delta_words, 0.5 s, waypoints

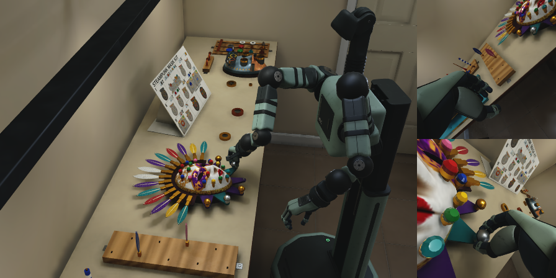R 90 1187 1441, -1 100 0, -36 0 93, 19, tips 12 24 105, 20 56 105, 5 55 105, -9 36 47. L 251 1010 951, 0 100 0, 100 0 -7, 27, tips 13 -20 104, 18 -58 105, 3 -59 105, -10 -59 102. Base. Camera 1249, -1 59 81, 100 1 0

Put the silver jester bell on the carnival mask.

R left 1 up 1 away 1 ccw 51 open 14t500491500i500508500m500509500r500499503 L right 0 tipaway 0 close 1t500500500i500500500m500500500r500500501 B500500500
